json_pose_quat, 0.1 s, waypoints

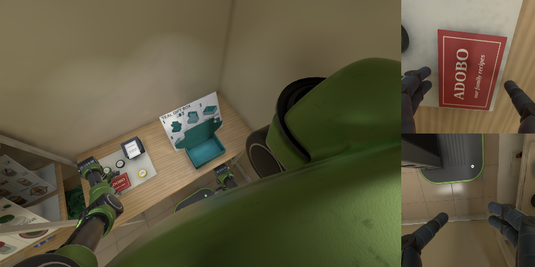R 111 -230 772, 0 0 -100, 100 0 0, 60, tips 0 -39 145, 12 38 146, -12 38 146. L 477 359 868, 0 0 -100, -100 -1 0, 112, tips 0 65 146, 12 -64 147, -12 -64 147. Base. Camera 87 -32 1819, 40 -24 -89, -52 -86 0
{"right": {"position": [0.111, -0.230, 0.772], "rotation": [0.001, 0.707, 0.707, -0.002], "gripper": 0.060, "thumb": [0.000, -0.039, 0.145], "index": [0.012, 0.038, 0.146], "middle": [-0.012, 0.038, 0.146]}, "left": {"position": [0.477, 0.359, 0.868], "rotation": [0.001, 0.712, -0.702, -0.001], "gripper": 0.112, "thumb": [0.000, 0.065, 0.146], "index": [0.012, -0.064, 0.147], "middle": [-0.012, -0.064, 0.147]}, "base": [0.000, 0.000, 0.000]}

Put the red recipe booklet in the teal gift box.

{"right": {"position": [0.110, -0.230, 0.772], "rotation": [0.001, 0.707, 0.707, -0.001]}, "left": {"position": [0.478, 0.356, 0.850], "gripper": 0.099, "thumb": [0.000, 0.062, 0.146], "index": [0.012, -0.060, 0.147], "middle": [-0.012, -0.060, 0.147]}}
